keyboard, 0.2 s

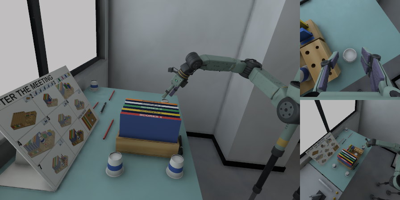R 143 380 949, -40 88 25, 54 0 84, 61. Base. Camera 1269, 4 41 91, 99 -10 0

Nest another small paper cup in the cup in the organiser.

> f4
